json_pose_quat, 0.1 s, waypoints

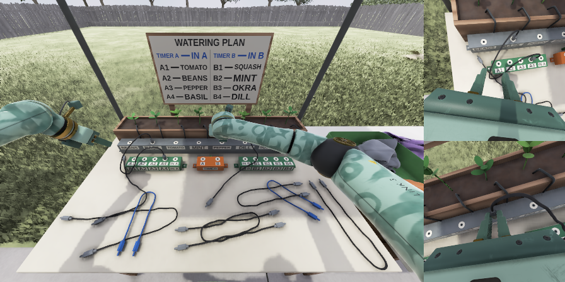R 666 -52 147, 68 -6 -73, -7 -100 2, 13. L 557 419 195, 47 -17 -87, -34 -94 0, 34. Base. Head 0 43. Camera 159 0 573, 73 0 -68, 0 -100 0
{"right": {"position": [0.666, -0.052, 0.147], "rotation": [0.021, 0.929, -0.029, 0.369], "gripper": 0.013}, "left": {"position": [0.557, 0.419, 0.195], "rotation": [0.042, 0.952, -0.168, 0.254], "gripper": 0.034}, "base": [0.000, 0.000, 0.000], "head": [-0.002, 0.750]}

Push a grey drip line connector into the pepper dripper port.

{"right": {"position": [0.683, -0.053, 0.122], "rotation": [0.007, 0.919, -0.002, 0.395], "gripper": 0.000}, "left": {"rotation": [0.044, 0.952, -0.164, 0.255]}, "head": [-0.008, 0.751]}
